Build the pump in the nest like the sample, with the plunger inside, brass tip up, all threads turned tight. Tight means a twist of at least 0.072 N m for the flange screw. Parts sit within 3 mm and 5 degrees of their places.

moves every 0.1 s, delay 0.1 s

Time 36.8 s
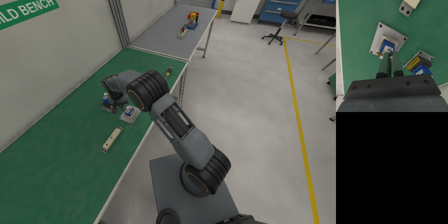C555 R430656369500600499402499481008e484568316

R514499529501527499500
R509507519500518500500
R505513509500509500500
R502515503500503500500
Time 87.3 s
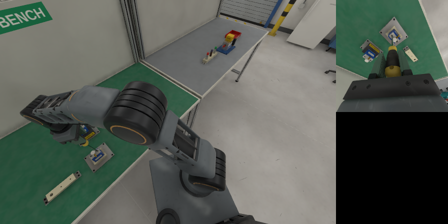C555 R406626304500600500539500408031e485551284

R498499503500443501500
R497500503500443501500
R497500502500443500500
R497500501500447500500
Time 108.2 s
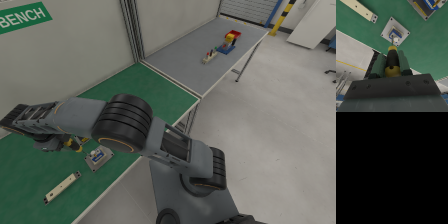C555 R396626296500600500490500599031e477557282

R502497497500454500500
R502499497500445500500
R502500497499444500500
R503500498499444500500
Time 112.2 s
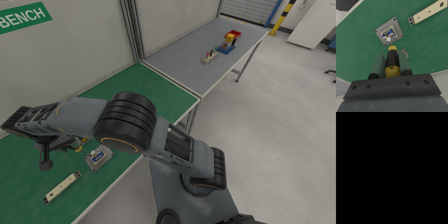C555 R399627294500600500408500461031e479554281

R497501500500558500500
R497501501500557500500
R497501502500558500500
R497501503500558500500
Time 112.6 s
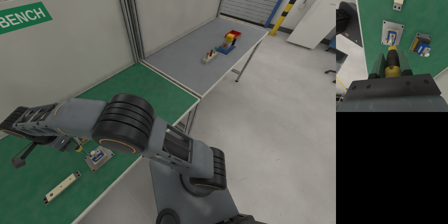C555 R397627294500600500411500545031e478556281

R498501503500557500500
R498501504500557500500
R499501504500553500500
R500501502500534500500
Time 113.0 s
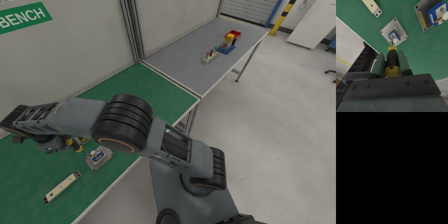C555 R396627296500600500475500597031e477556282

R500501501500512500500
R500501500
hold
hold
R500498500500498500500
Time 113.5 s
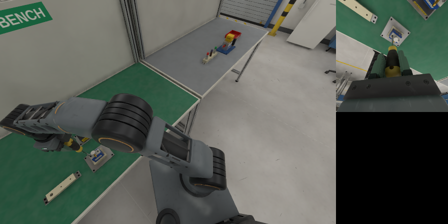C555 R396627296500600500495500600031e477557282

R500495499500492500500
R500494498500473500500
R501497497500453500500
R502499497500444500500
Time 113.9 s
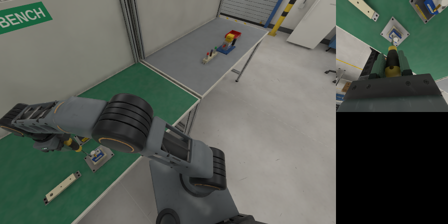C555 R396625296500600500477500597031e477556282

R503500497500443500500
R503499498500444500500
R503500499499444500500
R504500499499443500500
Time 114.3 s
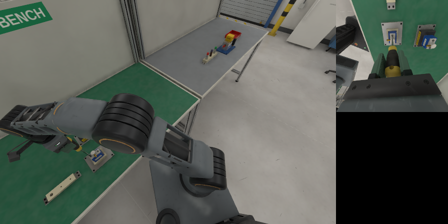C555 R397625295500600500412500548031e478555281

R504500500500443500500
R504499501500442500500
R503499501500443500500
R503500502499443500500
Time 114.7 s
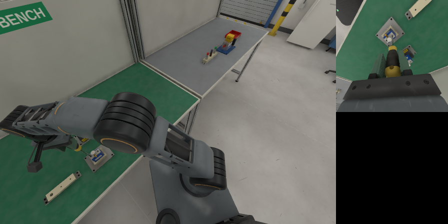C555 R399625295500600500407500464031e479554281

R503500503499443500500
R502500504500444500500
R502499504500443501500
R501499503500443501500
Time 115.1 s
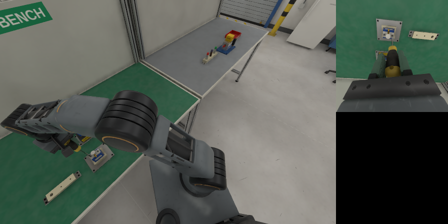C555 R400625296500600500466500406031e480554281

R500500503500443500500
R499500503500443500500
R498500503500443500500
R497499503500444500500
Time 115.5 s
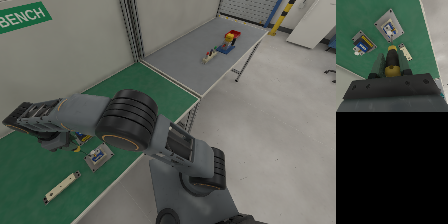C555 R400625297500600500550500413031e480554282

R497500503500443500500
R497500502500443500500
R497500501500447501500
R498501500499467500500
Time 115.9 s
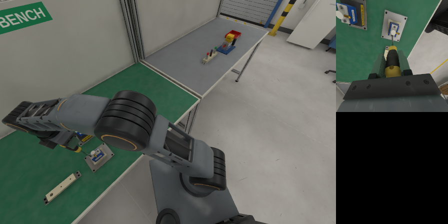C555 R398625298500600500598500481031e479555282

R500503500500488500500
R500503500500498500500
R501503500500504500500
R502502500500524500500
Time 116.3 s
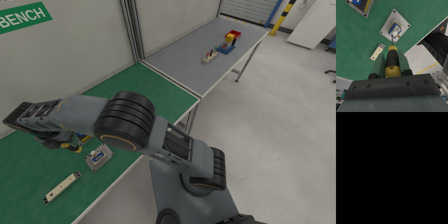C555 R398626298500600500599500510031e478556283

R503501499500546500500
R504501499500556499500
R503501498500557499500
R503501497500557500500
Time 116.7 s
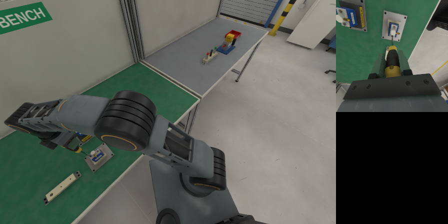C555 R399627298500600500589500455031e479555283

R503501497500557500500
R501501497500557500500
R500501496500557499500
R500501496500557500500
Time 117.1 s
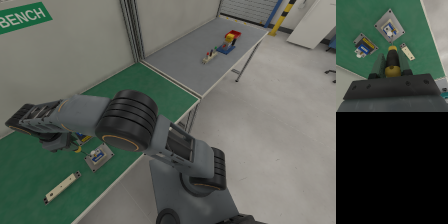C555 R400627297500600500523500403031e480554282

R500501496500557500500
R498501497500558500500
R497501497500558500500
R497501498500557500500
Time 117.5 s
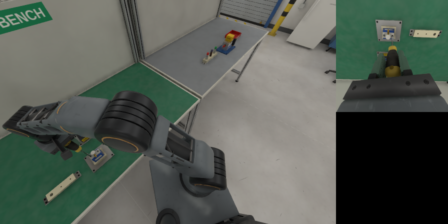C555 R399627295500600500441500419031e479554281

R497501499500557500500
R497501500500558500500
R497501500500558500500
R496501501500558500500
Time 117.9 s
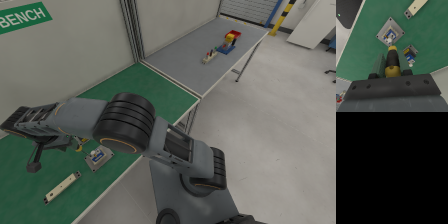C555 R398627294500600500400500492031e479555281

R496501502500557500500
R497501502500558500500
R498501503500558500500
R499501504500557500500
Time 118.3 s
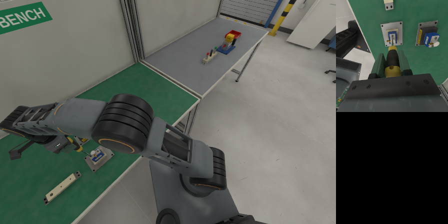C555 R397627295500600500430500571031e477556281

R499501504500554499500
R499501502500534499500
hold
R501501500501502500500
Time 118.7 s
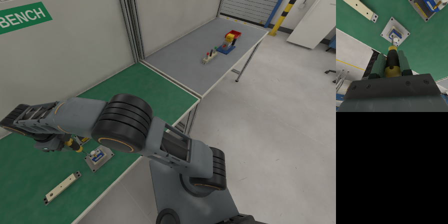C555 R396627296500600500495500600031e477557282

hold
hold
R500497500500497500500
R500495500500492500500
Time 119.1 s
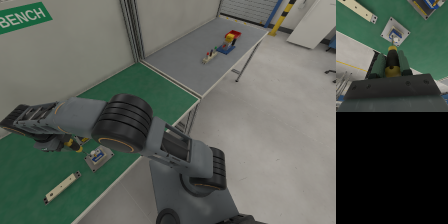C555 R396627296500600500496500600031e477557282

R500495498500473500500
R501497497500453500500
R502499497500445500500
R503499497499444500500
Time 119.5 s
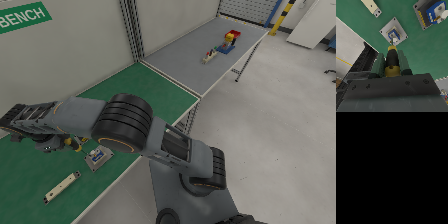C555 R396625295500600500457500590031e477556282

R503499498499444500500
R503500499500443500500
R504500499500443500500
R504500500500443500500
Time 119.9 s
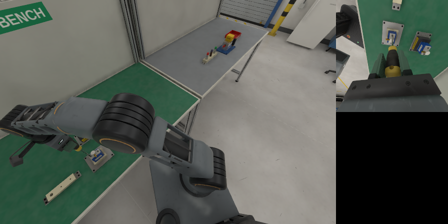C555 R397625295500600500404500528031e478555281

R504499501500443500500
R504499502499442500500
R503500502499443500500
R502500503500443500500
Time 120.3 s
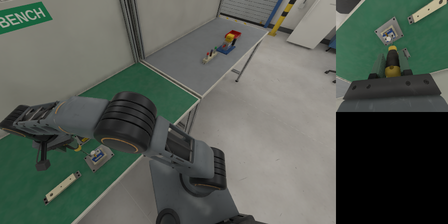C555 R399625295500600500416500445031e480554281

R502500503500443500500
R502500503500443500500
R501500504500443501500
R499499504500443501500
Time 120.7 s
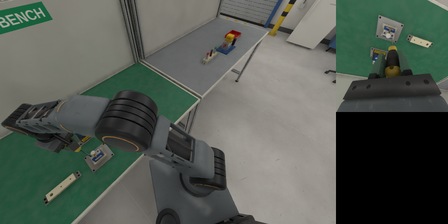C555 R400626296500600500487500401031e480554282

R499499503500443500500
R498500503500443500500
R498500503500443500500
R498500502500444500500
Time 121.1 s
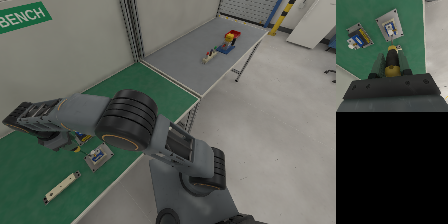C555 R399625298500600500567500426031e480554282

R497500501500443500500
R496500501500447500500
R498501501500466500500
R500503500
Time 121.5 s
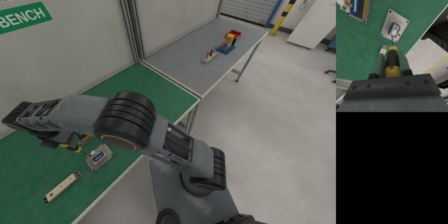C555 R398626298500600500600500499031e478555283

R501503500
R500503500499504500500
R502502500500524500500
R503501499500545500500
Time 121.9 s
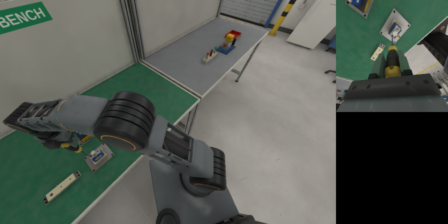C555 R398627298500600500600500508031e478556283

R504501499500555499500
R503501498500557499500
R503501497500558500500
R503501497500557500500
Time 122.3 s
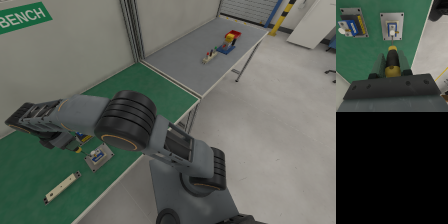C555 R399627298500600500577500437031e479555282

R501501497500557500500
R500501496500557499500
R500501496500557500500
R500501496500557500500
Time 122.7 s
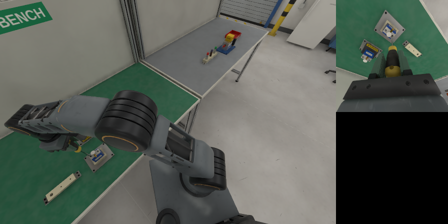C555 R400627296500600500502500400031e480554282

R498501497500557500500
R497501497500558500500
R497501498500558500500
R497501499500558500500
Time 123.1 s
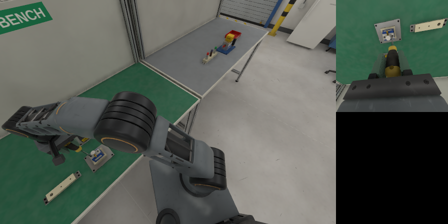C555 R399627295500600500426501433031e479554281

R497501500500557500500
R496501500500557500500
R496501501500558500500
R497501502500558500500
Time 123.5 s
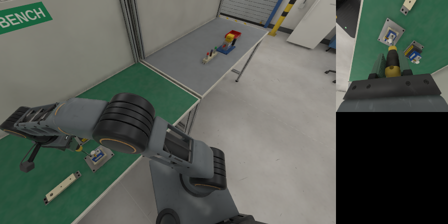C555 R398627294500600500401500513031e478555281

R497501502500558500500
R498501503500557500500
R498501503500557500500
R499501504500554499500
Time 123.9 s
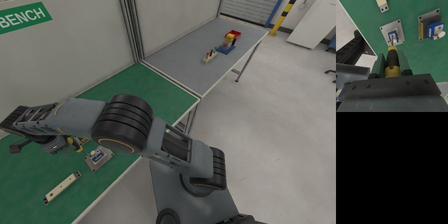C555 R396627295500600500446500584031e477556282

R499501502500534499500
R500501501500512500500
hold
hold
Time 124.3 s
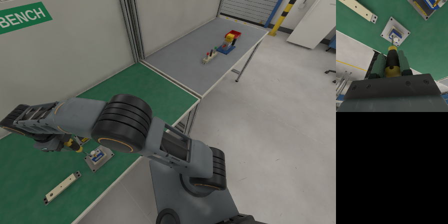C555 R396627296500600500495500600031e477557282

R500497500500498500500
R500495499500492500500
R501495498500473500500
R501497497500453500500
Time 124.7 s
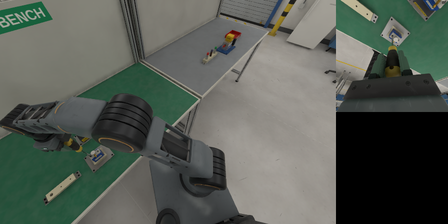C555 R396626296500600500491500600031e477557282

R502499497500445500500
R503500497500443500500
R503499498500443500500
R503499499499443500500
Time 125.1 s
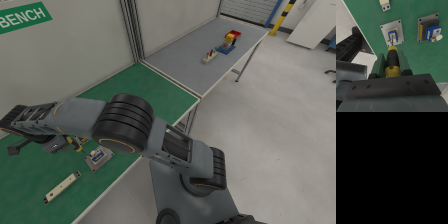C555 R397626295500600500417500556031e478556281

R504500499499443500500
R504500500500443500500
R504499501500443500500
R503499501499443500500
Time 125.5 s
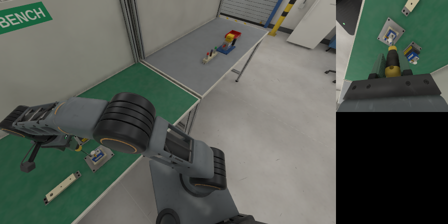C555 R398626294500600500401500485031e479555281

R503500502499443500500
R503500503500443500500
R502500504500443501500
R501500504500443501500
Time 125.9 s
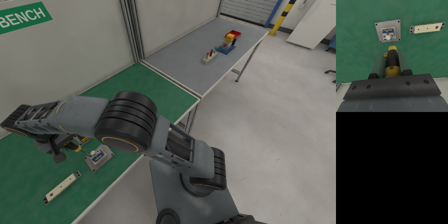C555 R400626295500600500447500415031e480554281

R501500503500443500500
R500499503500442500500
R499499504500443500500
R498500504500443500500
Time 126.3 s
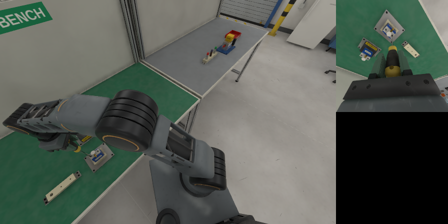C555 R400626297500600500529500404031e480554282

R498500503500443500500
R497500502500443500500
R497500501500443500500
R497500501499447500500
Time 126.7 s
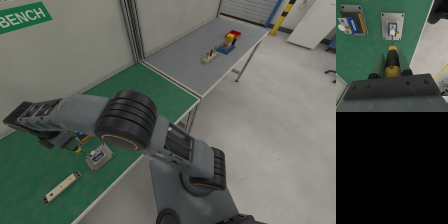C555 R399626298500600500592500460031e479555282

R498501500499467501500
R500503500500489501500
R500503500
R500503500500504500500
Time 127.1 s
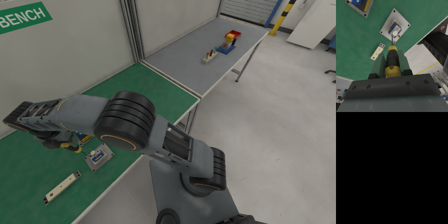C555 R398626298500600500600500510031e478555283

R502502500500524499500
R503501499500545500500
R504501499500555500500
R503501498500557499500
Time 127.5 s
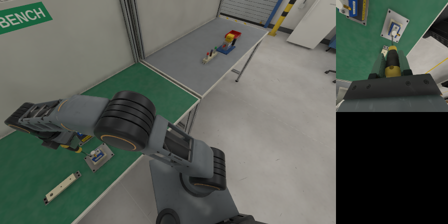C555 R398627298500600500597501475031e479555283

R503501497500557499500
R503501497500558500500
R502501497500557500500
R500501496499557500500
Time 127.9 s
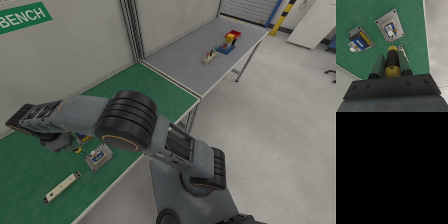C555 R400627297500600501544501410031e480554282

R500501496500558500500
R499501496500557500500
R498501497500557500500
R497501497500558500500
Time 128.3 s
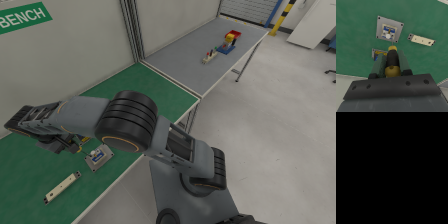C555 R400627295500600500451500413031e479554281

R497501498500557500500
R497501499500558500500
R496501500500558500500
R496501500500558500500
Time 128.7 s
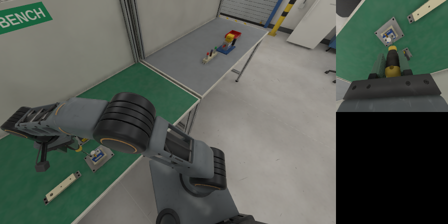C555 R398627295500600500405500470031e479555281

R497501501500558500500
R497501502500558500500
R497501502500557500500
R498501503501558500500
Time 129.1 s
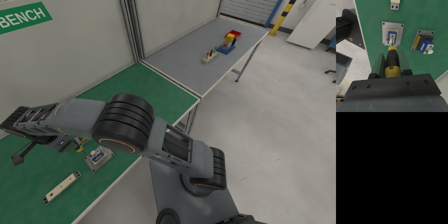C555 R397627295500600500416500554031e478556281

R498501503501558500500
R499501504500554500500
R500501503500533500500
R500501501500512500500
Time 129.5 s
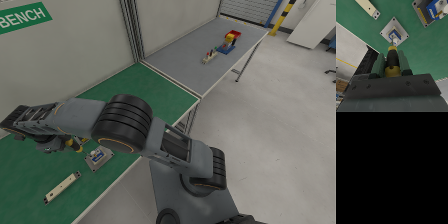C555 R396627296500600500491500600031e477557282

hold
hold
R500498500500497500500
R500495500500492500500
